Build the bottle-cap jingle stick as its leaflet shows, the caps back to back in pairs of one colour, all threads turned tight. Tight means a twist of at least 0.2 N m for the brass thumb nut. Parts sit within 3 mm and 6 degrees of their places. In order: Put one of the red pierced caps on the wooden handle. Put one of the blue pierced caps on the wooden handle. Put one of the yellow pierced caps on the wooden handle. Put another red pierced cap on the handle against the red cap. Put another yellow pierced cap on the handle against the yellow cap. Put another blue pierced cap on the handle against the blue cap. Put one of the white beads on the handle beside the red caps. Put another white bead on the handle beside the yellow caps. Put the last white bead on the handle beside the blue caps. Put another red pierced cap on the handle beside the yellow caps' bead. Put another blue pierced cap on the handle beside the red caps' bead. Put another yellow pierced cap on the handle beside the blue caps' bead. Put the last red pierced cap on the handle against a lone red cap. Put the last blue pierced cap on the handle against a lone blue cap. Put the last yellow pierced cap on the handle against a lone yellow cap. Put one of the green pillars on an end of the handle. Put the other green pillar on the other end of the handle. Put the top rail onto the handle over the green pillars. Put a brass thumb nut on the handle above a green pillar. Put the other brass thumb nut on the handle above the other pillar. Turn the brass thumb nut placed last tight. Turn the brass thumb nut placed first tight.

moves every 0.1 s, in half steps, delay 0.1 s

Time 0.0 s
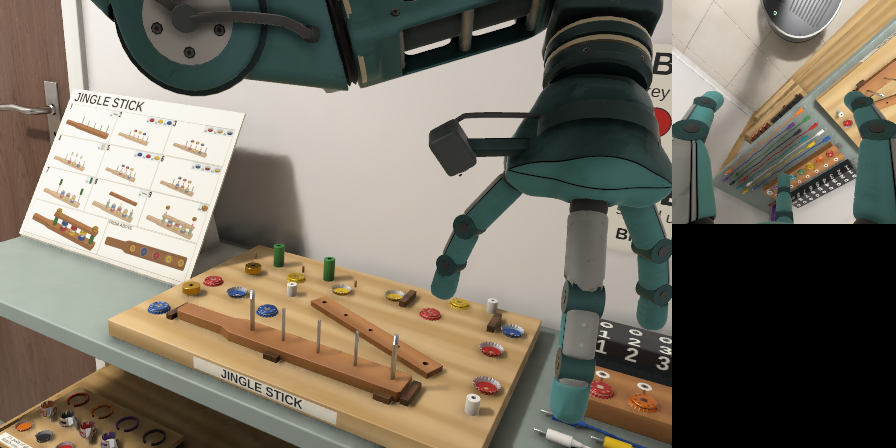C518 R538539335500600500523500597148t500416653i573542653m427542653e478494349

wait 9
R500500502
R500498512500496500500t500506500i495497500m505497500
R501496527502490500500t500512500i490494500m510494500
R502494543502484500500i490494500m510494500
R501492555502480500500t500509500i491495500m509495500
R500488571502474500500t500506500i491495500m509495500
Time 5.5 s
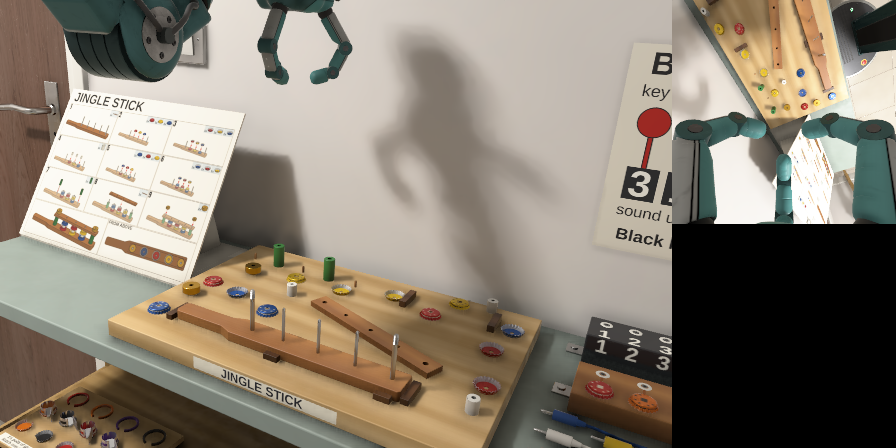C518 R492514446500600500400500493044t500469636i526515636m474515636e452499400

R496498499 B504500483
hold
R494498501
hold
hold
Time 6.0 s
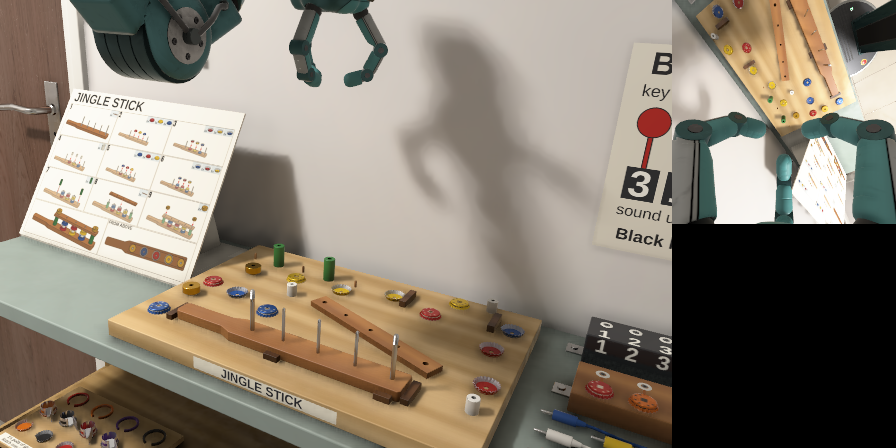C518 R497513444500600500400500498044t500469636i526515636m474515636e455499400

R502502500
hold
hold
hold
hold
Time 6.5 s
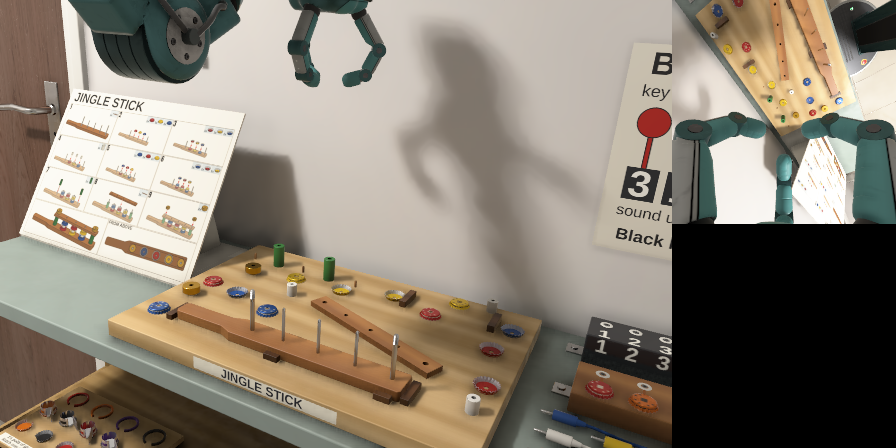C518 R497514444500600500400500498044t500469636i526515636m474515636e454499400

R500504500
R500516500e500516500
R500530500e500530500
R500540500e500540500
R500548500e498544498
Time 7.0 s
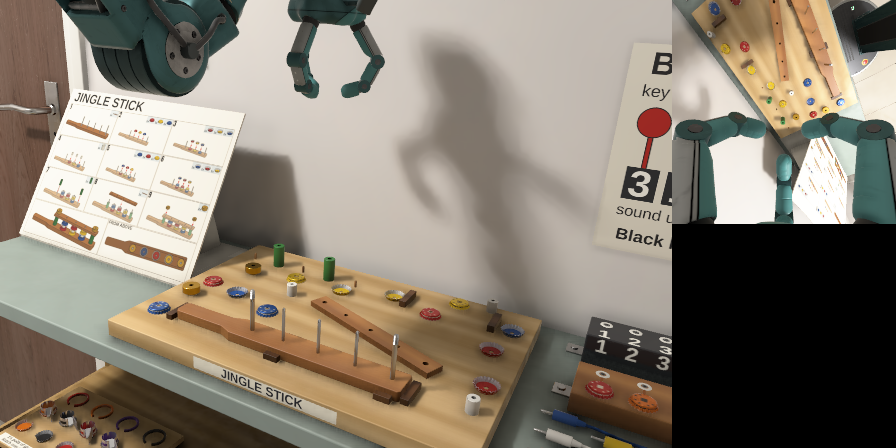C518 R497519444500600500400500498044t500469636i526515636m474515636e454504400

R500552500e499548496
R500546500e500546498
R500544500e500544500
R500544500e500544500
R500544500e500544500
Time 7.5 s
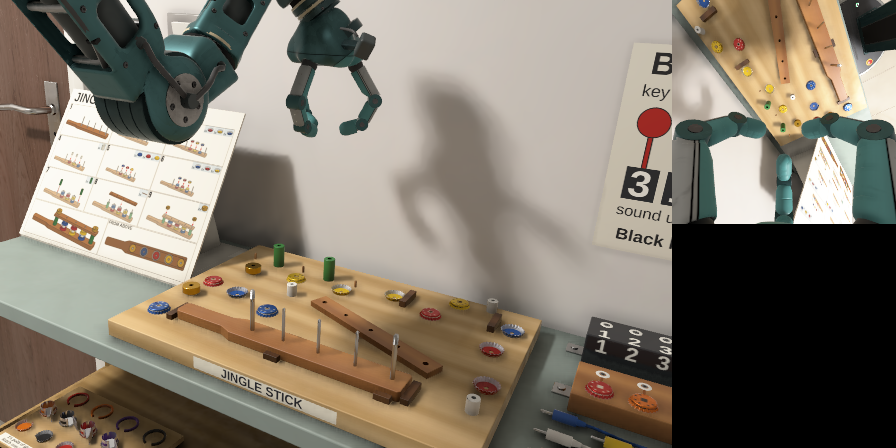C518 R497532444500600500400500498044t500469636i526515636m474515636e454516399

R500542500e500542500
R500540500e500540500
R500538500e500540500
R500538500e500540502
R500540500e500542500
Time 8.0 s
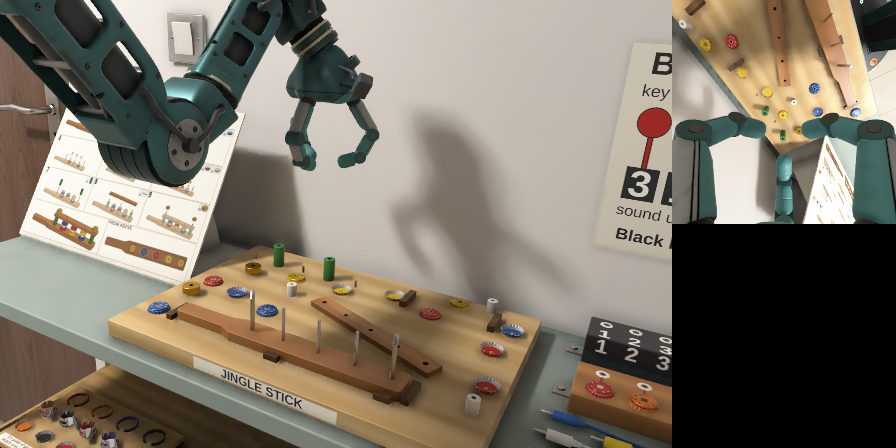C518 R497543444500600500400500498044t500469636i526515636m474515636e454527399

R500542500e500542500
R500542500e500542500
R500538500e502540502
R500528500e503536505
R500516500e503524505
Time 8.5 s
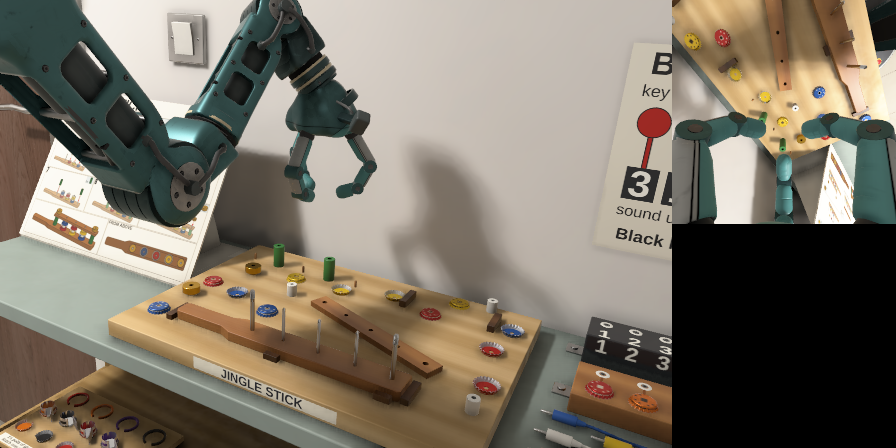C518 R497553444500600500400500498044t500469636i526515636m474515636e454538400

hold
hold
hold
hold
hold
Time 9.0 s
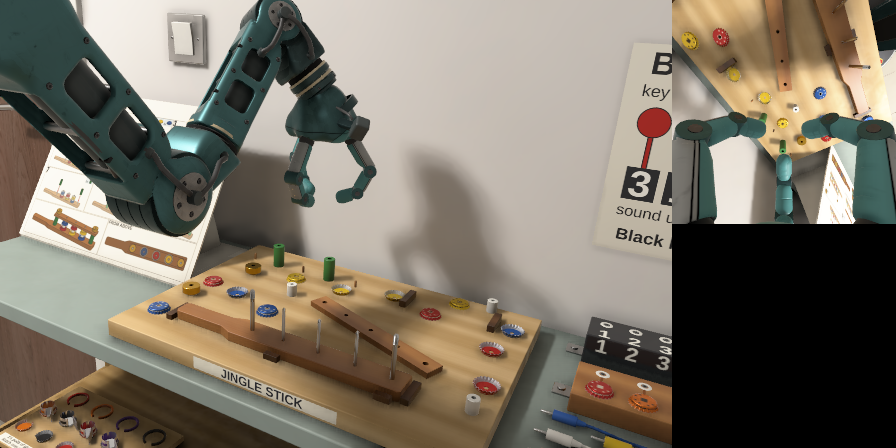C518 R497554444500600500400500498044t500469636i526515636m474515636e455539400

R511510498500502500500t500499501
R526518495500504500500t500501500i497498499m503498499
R545532489500512500500t500501500i499499500m501499500
R560544484500522500500i498499499m502499499
R573552480500528500500t500502500i500500501m500500501
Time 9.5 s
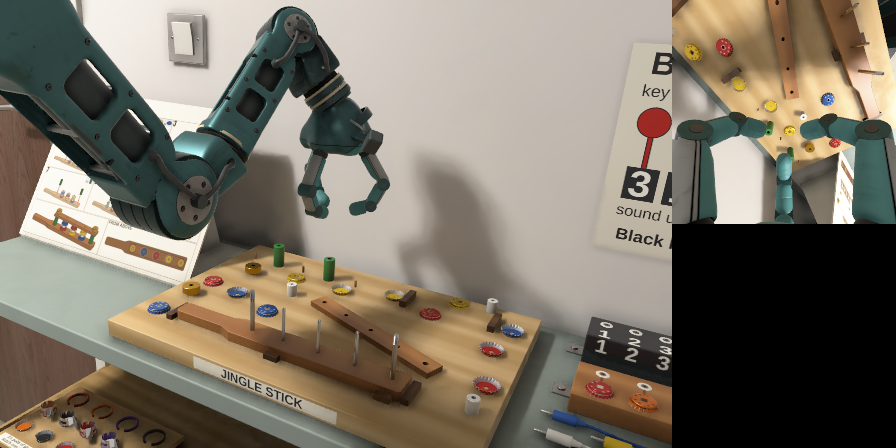C518 R506560442500600500400500507041t500470637i525514636m475514636e458539398

R579554481500528498500
R579556481500530498500t500501500
R579558481500530498500
R579556481500528498500
R575554481500528498500
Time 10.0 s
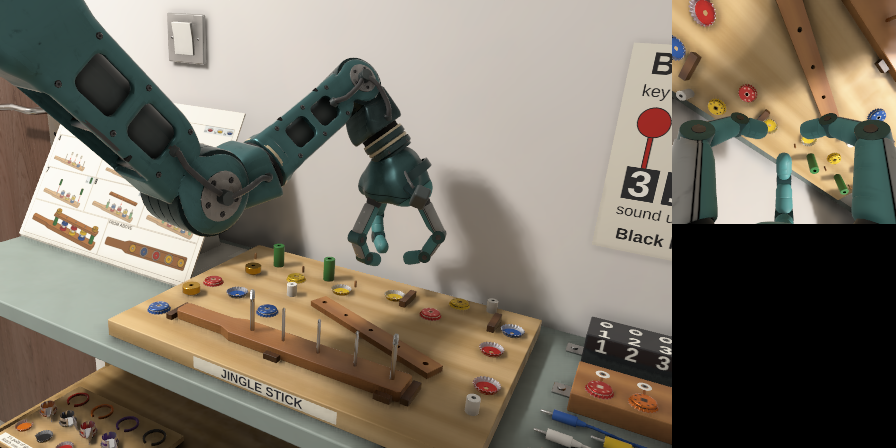C518 R527575437500600499406500533041t500471637i525514637m475514637e467535396

R564548484500524498500
R549540488500520498500
R530530494500512498500
R515520497500506500500
R504510499
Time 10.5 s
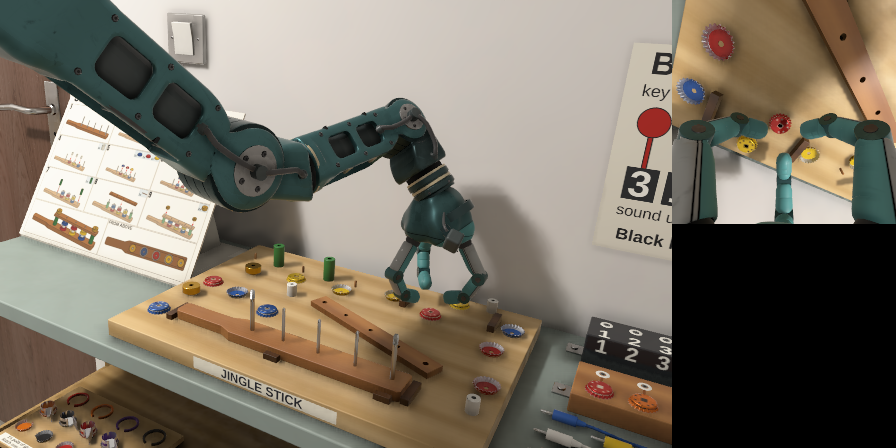C518 R538585434500600499412500547041t500471637i525514637m475514637e475529397

R500506500
hold
R500500500
hold
R500500500
hold
R500504500502502498500
R500508502
